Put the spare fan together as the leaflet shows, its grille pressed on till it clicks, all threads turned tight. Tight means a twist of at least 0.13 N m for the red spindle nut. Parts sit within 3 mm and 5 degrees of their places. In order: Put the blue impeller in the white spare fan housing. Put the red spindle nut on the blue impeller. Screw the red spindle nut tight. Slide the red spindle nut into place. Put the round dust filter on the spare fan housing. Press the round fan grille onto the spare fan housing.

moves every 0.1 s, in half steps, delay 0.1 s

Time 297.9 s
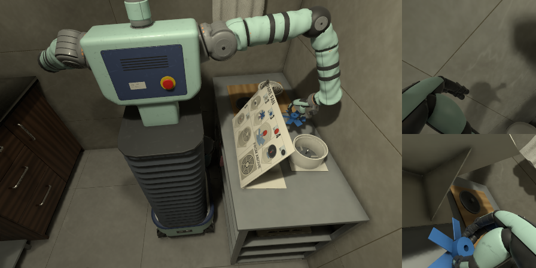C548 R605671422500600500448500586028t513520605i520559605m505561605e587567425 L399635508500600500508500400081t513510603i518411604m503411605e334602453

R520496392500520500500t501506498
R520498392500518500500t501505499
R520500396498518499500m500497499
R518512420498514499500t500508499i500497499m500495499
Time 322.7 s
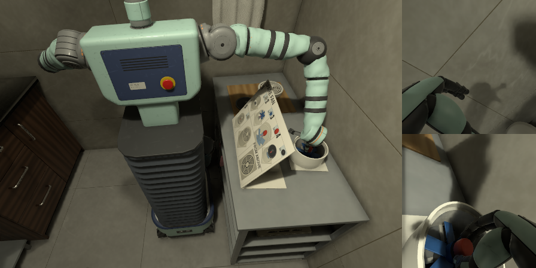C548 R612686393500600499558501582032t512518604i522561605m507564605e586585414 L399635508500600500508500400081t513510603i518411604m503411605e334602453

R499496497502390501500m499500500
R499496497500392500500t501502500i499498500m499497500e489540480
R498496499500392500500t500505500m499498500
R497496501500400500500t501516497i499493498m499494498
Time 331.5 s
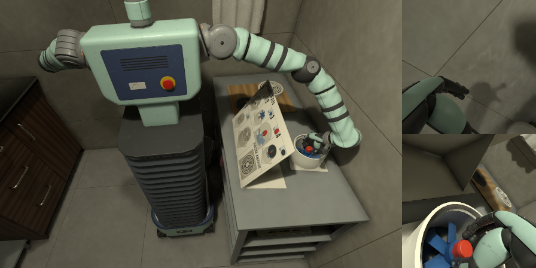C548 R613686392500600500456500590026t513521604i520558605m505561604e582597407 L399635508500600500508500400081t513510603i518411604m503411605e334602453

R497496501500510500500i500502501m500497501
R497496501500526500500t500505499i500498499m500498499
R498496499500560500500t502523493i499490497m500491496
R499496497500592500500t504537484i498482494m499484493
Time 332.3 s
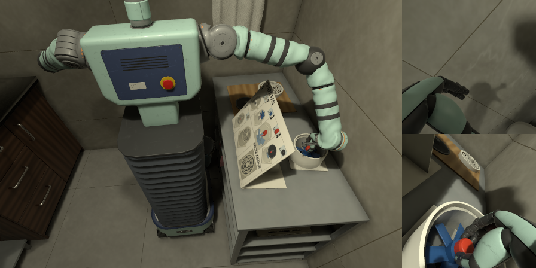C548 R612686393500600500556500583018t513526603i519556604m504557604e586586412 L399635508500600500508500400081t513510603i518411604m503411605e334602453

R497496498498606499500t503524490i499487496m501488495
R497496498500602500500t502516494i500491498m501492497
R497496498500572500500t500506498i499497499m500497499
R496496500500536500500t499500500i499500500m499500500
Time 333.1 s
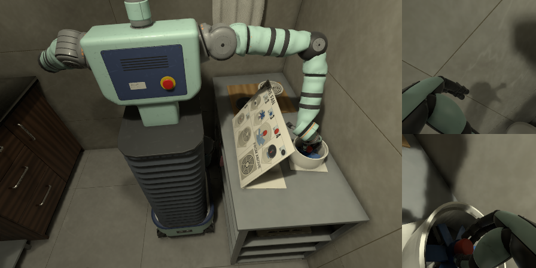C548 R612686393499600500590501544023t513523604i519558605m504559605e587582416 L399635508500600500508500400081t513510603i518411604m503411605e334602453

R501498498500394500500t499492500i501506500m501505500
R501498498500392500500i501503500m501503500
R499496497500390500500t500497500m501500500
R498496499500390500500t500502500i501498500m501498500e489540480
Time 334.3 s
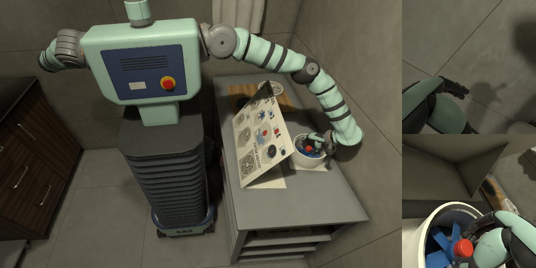C548 R612686393500600499452501588031t512518604i520561605m505561606e583596407 L399635508500600500508500400081t513510603i518411604m503411605e334602453

R498498503500508500500t500505500i500496500m500495500
R499496502500514500500t500505500
R498496499500524500500t501500500i500496500
R498496499500558500500t501510497i500497499m500496498
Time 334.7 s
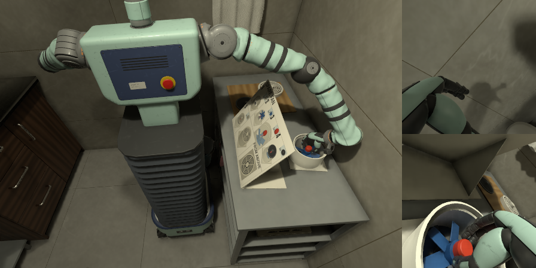C548 R612686393500600499463501593024t512520605i520557605m505557606e583595407 L399635508500600500508500400081t513510603i518411604m503411605e334602453

R497498501500592500500t502524492i499491497m499489495e511472513
R497496498501604498500t503531487i498487496m499485493
R497496498501608498500t503528488
R498496499500608500500i499487496m500484493e509470528
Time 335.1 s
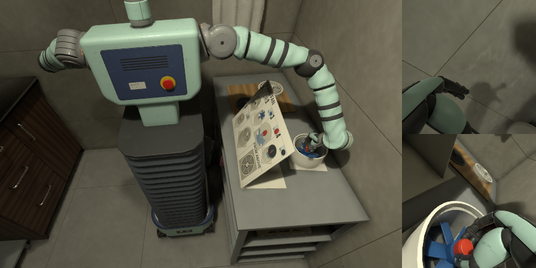C548 R612687393500600500537500593018t513525604i519555605m505556605e585587411 L399635508500600500508500400081t513510603i518411604m503411605e334602453

R497494498500606500500t502524490i499488496m500485494
R497494498500608500500t501520493i499490497m500488496
R497496498500602500500t501514496i499494499m499492497
R497496498500572500500t500505499i499498500m499497499
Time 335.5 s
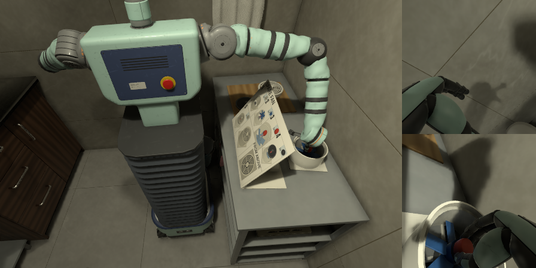C548 R612687393500600500593500537019t513524604i520555605m506557605e587581417 L399635508500600500508500400081t513510603i518411604m503411605e334602454

R497494498500536500500t501500500i500501500m500500499
R498496499500494500500t501499500m500501500
R498496499500456500500t501499500i500502500m500501500
R500496500500424500500t500498500i500502500m500502500
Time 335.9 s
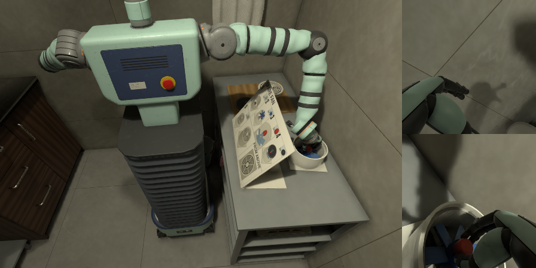C548 R612687393500600500593500537023t514522604i520557605m506558605e587581417 L399635508500600500508500400081t513510603i518411604m503411605e334602453

R501496498500402500500t499494500i500506500m500505500
R501496498500392500500t498493500i500505500e493538475
R500496500500390500500i500503500
R499498502500390500500t499497500i500501500
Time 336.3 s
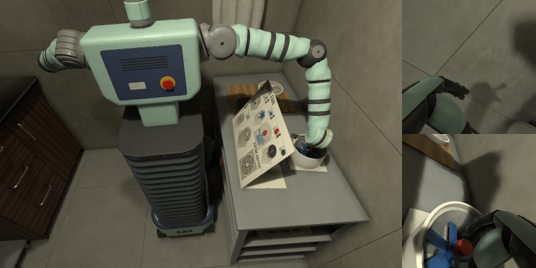C548 R612686393500600500540500592034t513516604i520562605m506563605e585587412 L399635508500600500508500400081t513510603i518411604m503411605e334602453

R498498499500392500500t500502500i500498500m500498500
R498496499502392501500t500508499i499498500m500496499
R499496497500400500500t500502500i500499500m500498500
R498496499500442500500t500504500i500496500m500495500
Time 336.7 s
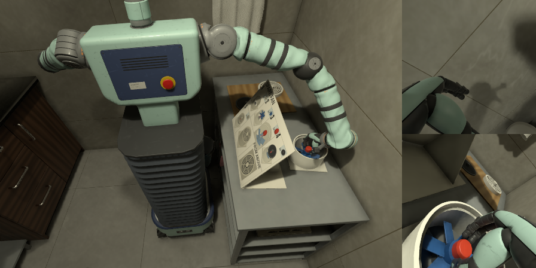C548 R612686393500600500460500592029t513519604i520561605m506560605e583595407 L399635508500600500508500400081t513510603i518411604m503411605e334602453

R497496501500488500500t500498500
R497496501500512500500i500496500m500496500
R498496499500526500500t500505499i500499500m500498499
R498496499500558500500t502521495i499492498m499491497e506484513
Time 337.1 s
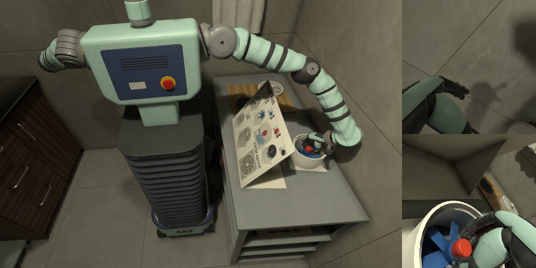C548 R612686393500600500460500592026t513518604i520557605m505557605e583595407 L399635508500600500508500400081t513510603i518411604m503411605e334602453

R497498498500590500500t504535486i498485495m499485493
R498498499500606500500t506539480i497482493m499482491
R497496501500610500500t505535483
R496496500500610500500t504533484i498483494m499483492
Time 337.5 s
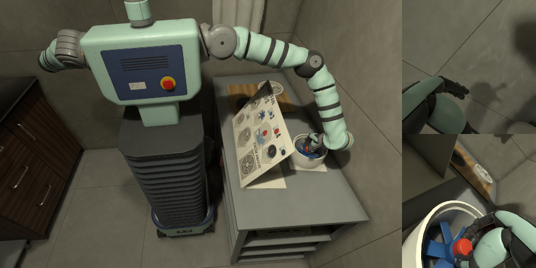C548 R612687392500600500527500596019t513524603i519555604m505555604e585588411 L399635508500600500508500400081t513510603i518411604m503411605e334602453

R497496498500608500500t503529488i499486496m500486494
R497496498500608500500t502523492i499489497m500488496
R497496498500602500500t501515495i499493498m501492497
R497496498499574502500t500505499i500497499m499497499e503480527
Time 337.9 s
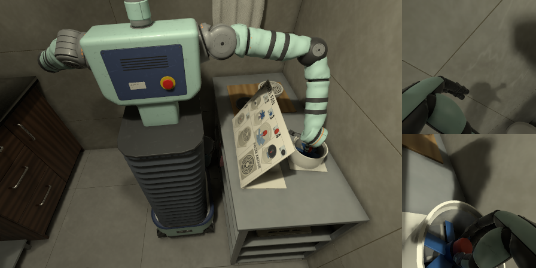C548 R612686393500600501593499537020t513524604i520556605m504555605e587581417 L399635508500600500508500400081t513510603i518411604m503411605e334602453

R497496498499538502500t500500499i500500499m499500500
R497496498500494500500t500499500i500501500m499501500
R498496499500456500500t500499500i499501500
R500498500500424500500t500498500i500502500m500502499
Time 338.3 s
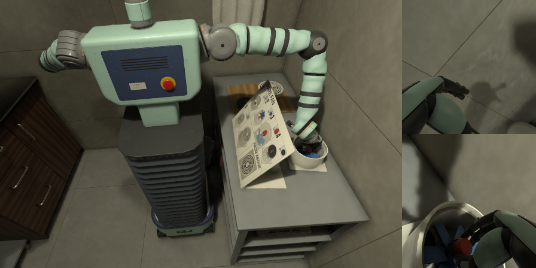C548 R612686393500600500595500531023t513522604i520558605m503557605e587581417 L399635509500600500508500400081t513510603i518411604m503411605e334602454

R501496498500402500500t500494500i500505500m500506500
R499496497500394500500t500493500i500505500m501506500
R498498499500392500500t500495500i500503500e492538474
R498496499502390501500m502502500
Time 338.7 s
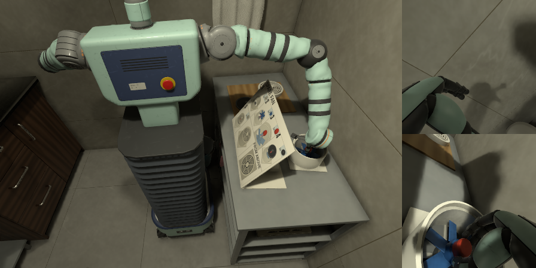C548 R612687392500600499540501592035t513515604i520563605m504563605e585587411 L399635508500600500508500400081t513510603i518411604m503411605e334602454

R500496500502390501500t500502500i500498500m501498500
R498498499500392500500t500509499i500497500m501497499
R497496501500402500500t500502500i500499500m500499500
R498496499500440500500t500510499i500496500m500496500
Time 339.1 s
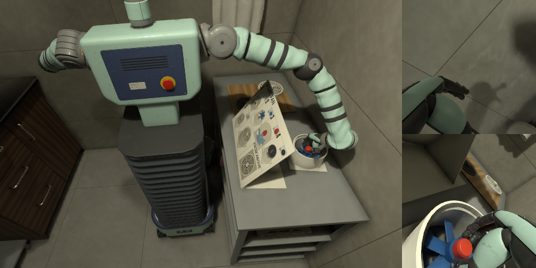C548 R612686393500600500460500592028t513520604i520560605m505561604e583595407 L399635508500600500508500400081t513510603i518411604m503411605e334602453

R498496499500480500500t500498501i500500501m500500501
hold
Rt500496501i500502500
hold
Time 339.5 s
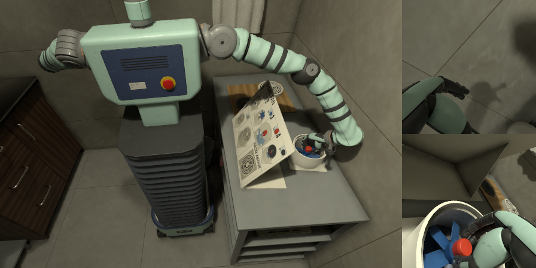C548 R612686393500600500452500588029t513519604i520560606m505560605e582596406 L399635508500600500508500400081t513510603i518411604m503411605e334602453

Rt500499500
R498498499500502500500t500505500i500495500m500495500
R498498499500504500500t501512498i500495500m500495499
R498498499500510500500t500503500i500499500m500498500
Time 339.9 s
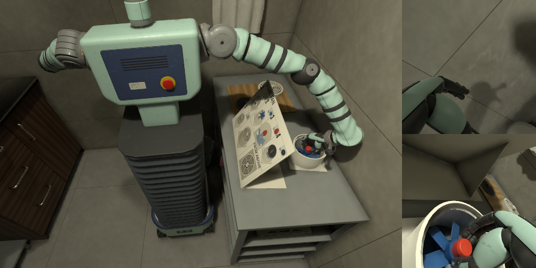C548 R612687393500600500453500588026t513520605i520559605m505559605e582596406 L399635508500600500508500400081t513510603i518411604m503411605e334602453

R497496501500516500500t500504499i500498499m500498499
R497496501500540500500t501514496i499493498m500493498e505486507
R497498501500578500500t503525491i499488497m500488496
R496496500500600500500t504531487i498486496m499486494
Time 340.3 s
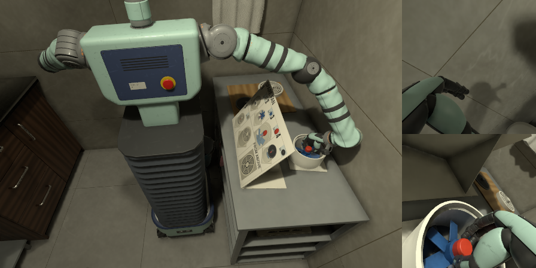C548 R612687393500600500486500599020t512523604i520556605m505555604e584593407 L399635508500600500508500400081t513510603i518411604m503411605e334602453

R497496498500608500500t504528488m499488495e510462527
R497496498500610500500t504526490i498488496
R498496499498608499500t504521493i499490497m500491497
R498496499498608499500t503517495i499492498m500493498
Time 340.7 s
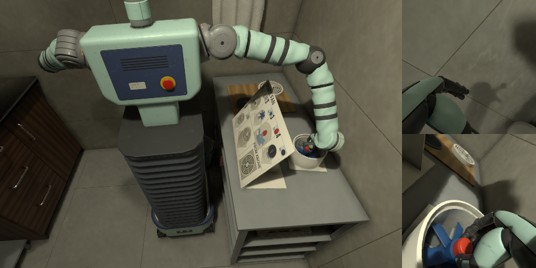C548 R612687392500600500555500584019t512524604i520556605m505555604e586585413 L399635508500600500508500400081t513510603i518411604m503411605e334602453

R497496498500608500500t502512497i499494499m500495499
R497496498500590500500t501507498i499497499m500497499
R497496498500556500500t499500500i500499500m500499500
R498496499500516500500t499499500i500500499m500500499
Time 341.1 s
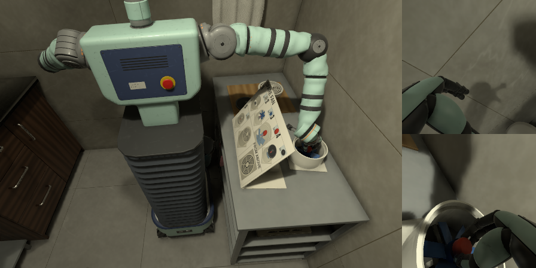C548 R612687392500600500596500527020t512523604i520557605m505556605e587579418 L399635508500600500508500400081t513510603i518411604m503411605e334602453

R498496499499476502500t500499500i500501500m500501499
R498496499500440500500t500499500i500502500m500502500e498522487
R500496500500410500500t500498500i500502500m500503500
R499498502500396500500t500494500i500506500m500506500
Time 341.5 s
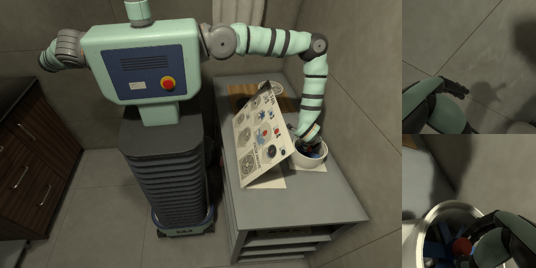C548 R612687392500600499580500560025t512521604i520559605m505558605e586583415 L399635508500600500508500400081t513510603i518411604m503411605e334602453

R498496499502392501500m500506500
R498496499502392501500t501496500i500503500m500504500
R498496499500392500500
R500496500500392500500t501504500m501500500
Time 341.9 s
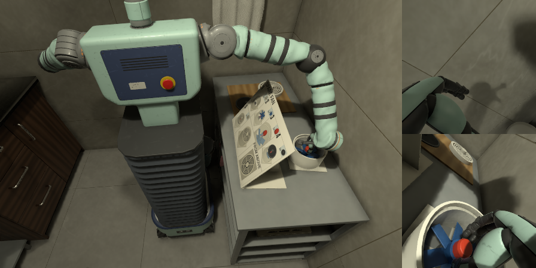C548 R612687393500600500520500598035t512516604i520564605m505563605e584590409 L399635508500600500508500400081t513510603i518411604m503411605e334602453

R500496500500392500500t501513498i499495499m500495499e487544486
R498496499500418500500t500505500i500496500m500496500
Rt500503500i500496500m500496500
R499496502500502500500t499497501i501497501m500497501
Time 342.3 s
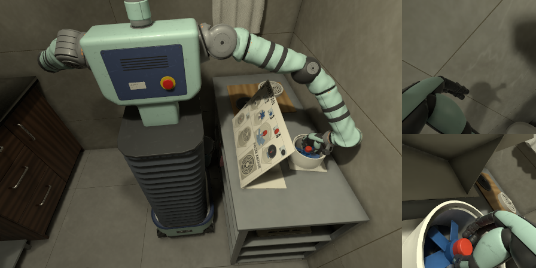C548 R612687392500600500454500589025t513522604i520560605m505560605e582596407 L400635508500600500508500400081t513510603i518411604m503411605e334602453

R498496499500516500500i500496500m500496500
R498496499500540500500t500505499i500499500m500498500
R498498499500578500500t502522493i499491497m500491496
R498498499500602500500t503529489i498488496m500488495e512466516
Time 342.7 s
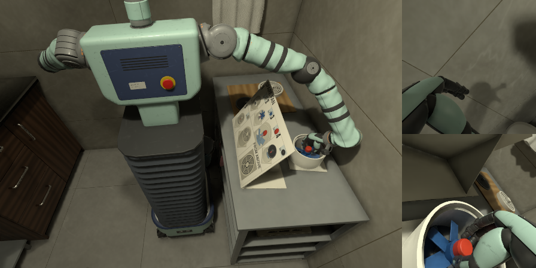C548 R612687393500600500476500597023t512521604i520557605m505557605e584593407 L399635508500600500508500400081t513510603i518411604m503411605e334602453

R497496498500608500500
R496494500500610500500i498488496
R496494500500610500500t504523491
R497496501500608500500t504522492i499489497m499490496e507472536
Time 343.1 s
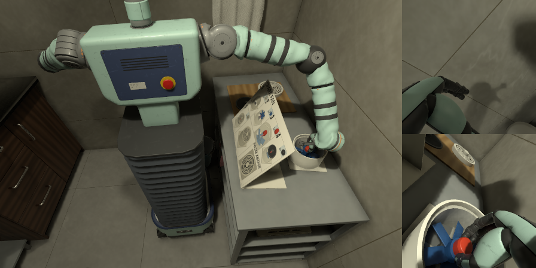C548 R612687392500600500555500583019t512525604i520557605m506556604e586585412 L399635508500600500508500400081t513510603i518411604m503411605e334602453

R498496499500608500500t503519494i499490498m499491497
R497494498498590499500t501510498i499495499m500496499
R496494500498556499500t499500500i499500500m501500500
R498496499500514500500t499499500i499501500m501501500
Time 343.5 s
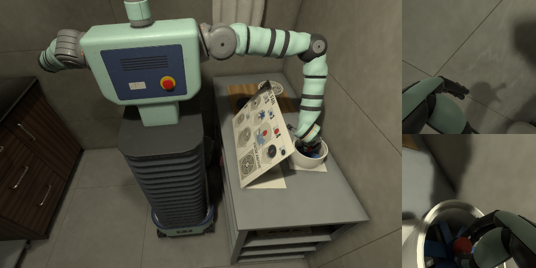C548 R612687392500600500597500524021t512524604i520557605m505557605e587580418 L399635508500600500508500400081t513510603i518411604m503411605e334602453

R498496499500476500500t500499499m500501499
R498496499500440500500t500499500i500502500m500502500
R500496500500412500500t500498500i500502500m500503500
R500496500500396500500t500493500i500506500m500506500
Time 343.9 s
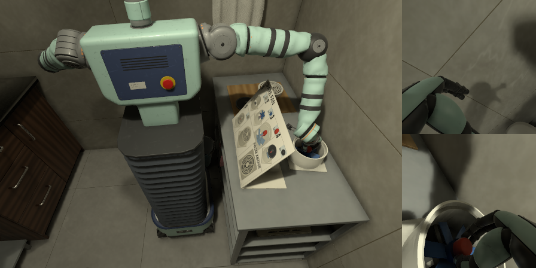C548 R612687392500600500580500560025t512521604i520560605m506559605e586583415 L399635508500600500508500400081t513510603i518411604m503411605e334602453

R499496497502392501500t501492500i500505500m500506500
R499496497502392501500t501493500i500502500m500503500
R498496499500392500500t501498500e490542481
R498496499500392500500t501504500
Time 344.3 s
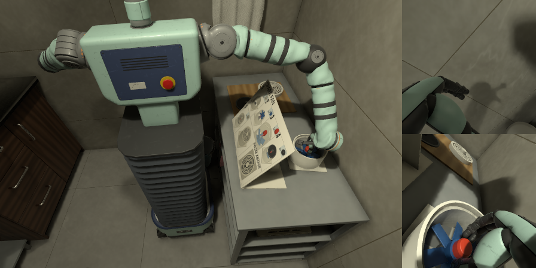C548 R612687392500600500509500600037t513514604i520563605m506564605e584590409 L399635508500600500508500400081t513510603i518411604m503411605e334602453

R499498502500392500500t501518497i500493499m500494499
R498496499500418500500t500502500i500499500m500499500
R498496499500462500500t501514497i500492499m499493499
Rt499494501i500501500m500501501
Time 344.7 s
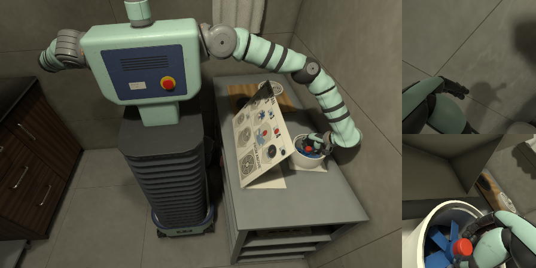C548 R612687392500600500452500588025t513522604i520560605m505560604e582597406 L400635508500600500508500400081t513510603i518411604m503411605e334602453

hold
Rt499493501i500503500
Rt500497500
Rt500503500i500499500m500497500
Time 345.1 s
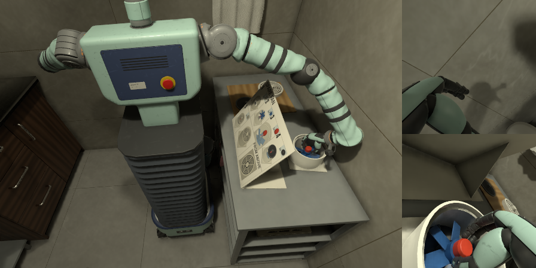C548 R612687392500600500452500588032t512517605i520561605m506561605e582597406 L399635508500600500508500400081t513510603i518411604m503411605e334602453

R498498499500502500500t500506500i500496500m500495500
R497498501500508500500
R497496501500514500500i500496500m500497500
R498496499500524500500t501506499i500499500m500498499
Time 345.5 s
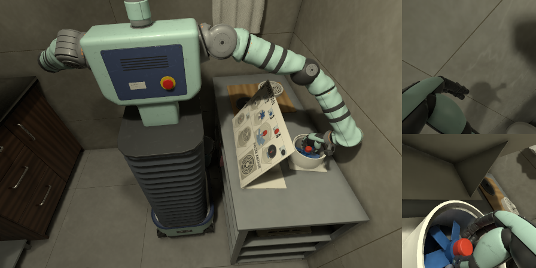C548 R612687393500600500456500590024t512521605i520558605m506557605e583596407 L399635508500600500508500400081t513510603i518411604m503411605e334602453

R498496499500558500500t502516496i499495499m499493498
R498496499500590500500t503522492i499492498m499490496
R497496498500606500500t503522492i499491497e511464520
R496496500500608500500t503522492i499489497m500489496
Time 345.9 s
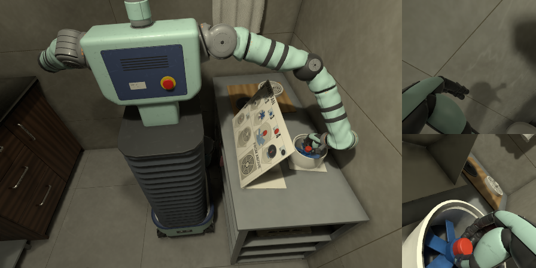C548 R612687392500600500506500600019t512524604i520557605m505555605e585590409 L399635508500600500508500400081t513510603i518411604m503411605e334602453

R497496501500608500500t503520493
R498496499500608500500t503519494m500490497
R497496498500610500500t503516495i499493498m500493497
R497496498500604500500t502510497i499496499m500495498
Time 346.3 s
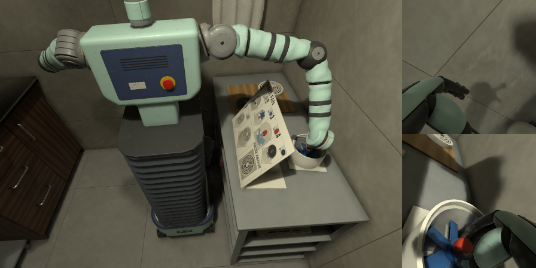C548 R612687392500600501578500563019t512524604i520556605m505555605e586582414 L399635508500600500508500400081t513510603i518411604m503411605e334602453

R497496498499574502500t500504499i500498499m500498499e503480532
R497496498499536502500t499500500i500500499m499500500
R498496499498494499500t499499500i500501500m500501500
R498496499498458499500t500498500i500501500m500501500
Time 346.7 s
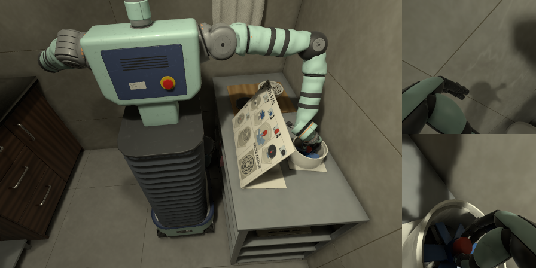C548 R612687392500600500596500527022t512523604i520558605m505557605e587580418 L399635508500600500508500400081t513510603i518411604m503411605e334602453

R501496498500424500500t500498500i500502501m500502500
R500496500500402500500t500493500i500505500m500506500
R498496499502394501500t500493500i500506500m500506500
R498496499502390501500i500504500
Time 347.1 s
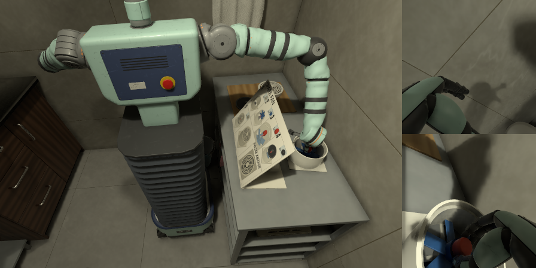C548 R612687393500600499566500575029t512519604i520561605m505560605e586585412 L399635508500600500508500400081t513510603i518411604m503411605e334602453

R498496499500390500500t501498500i500501500
R498496499500392500500t501502500i500497500m500498500
R498496499500392500500t501506500i499498500e487542486
R498496499500400500500t501516497i499494499m500493498
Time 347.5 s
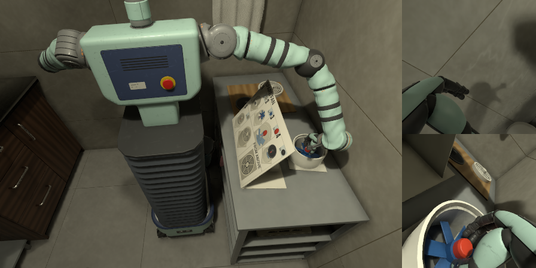C548 R612687392500600500488500599034t513516604i520563605m505562605e583593407 L399635508500600500508500400081t513510603i518411604m503411605e334602453

R497498501499442502500t500504500i500496500m500496500
R497498501499488502500t500502500i500496500m500496500
R497496501500512500500t500496501i500497501m500502501
R498496499500526500500t500506499i500498500m500498500
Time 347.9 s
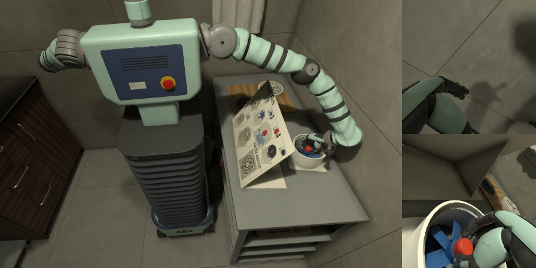C548 R612687392500600499457500590024t513521604i520558605m505558605e583596407 L399635508500600500508500400081t513510603i518411604m503411605e334602453

R498498499500558500500t502523492i499491497m500490496
R498498499501592498500t504534485i498484494m499483493
R498496499501606498500t504526489i498488496m500488495e512464519
R497494498500608500500t504527489i498486496m500487495
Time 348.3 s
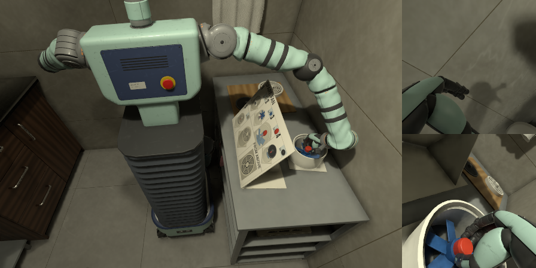C548 R612687392500600500506500600019t512525603i520557605m505556604e585590409 L399635508500600500508500400081t513510603i518411604m503411605e334602453

R497494498500608500500t504527488i498485495m500487495
R497496498500608500500t504525490i498486496m499487495
R497496498500608500500t503520492i498490497m499490496
R497494498500604500500t502514496i499493499m500493498e505470540
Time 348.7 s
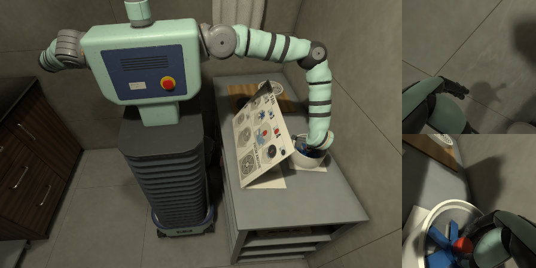C548 R612687392500600500578500563019t512525604i520557605m505556605e586582414 L399635508500600500508500400081t513510603i518411604m503411605e334602453

R497496498499574502500t500505499i500497500m501498500
R497496498499538502500t499500500i501500500m501501500
R498496499500498500500t500499500i500501500m500501500
R498496499500462500500t500499499i500501499m500501499
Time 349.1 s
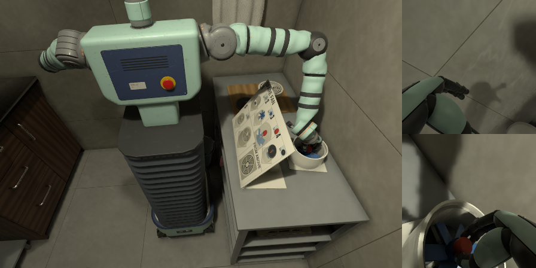C548 R612687392500600500597500525022t512523604i521558605m505558605e587580418 L399635509500600500508500400081t513510603i518411604m503411605e334602454

R500496500500428500500t500498499i499502499m500502499
R500496500500404500500t500493500i499505500m500505500
R500496500500394500500t500492500i499505500m500507500
R500496500502390501500t500496501i500501501m500502501
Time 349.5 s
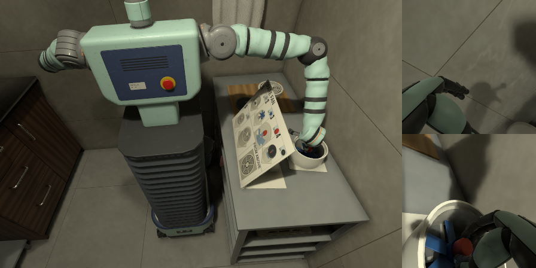C548 R612687392500600499561501580032t512518604i520563605m505562605e586585412 L399635508500600500508500400081t513510603i518411604m503411605e334602453

R498496499502390501500i500498500m500499500
R498496499500398500500t500502500
R498496499500438500500t500501500m500498500
hold
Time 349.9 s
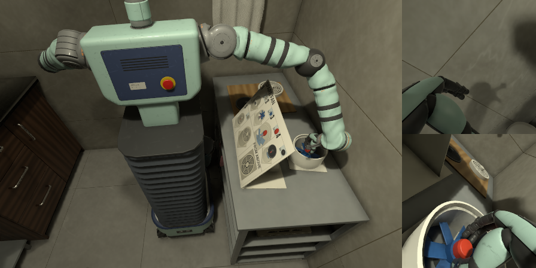C548 R612687392500600499496500600031t512517604i520561605m505562605e584591407 L399635508500600500508500400081t513510603i518411604m503411605e334602453

hold
R498496499500500500500
hold
hold
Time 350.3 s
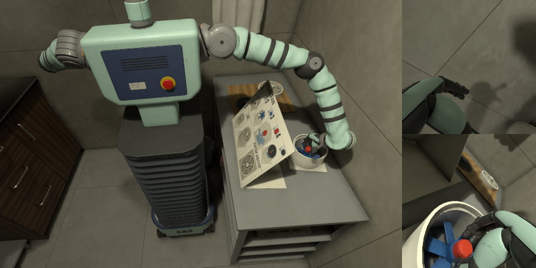C548 R612687392500600500495500600031t512517604i520561605m505561605e584591407 L399635508500600500508500400081t513510603i518411604m503411605e334602454

R500498500500504500500t500502500i500498500m500497500
R500498500501508498500t500504500i500496500m500495500
R500498500501514498500i500496500
R498496499500524500500t500504500i500496500m500497500e501496510
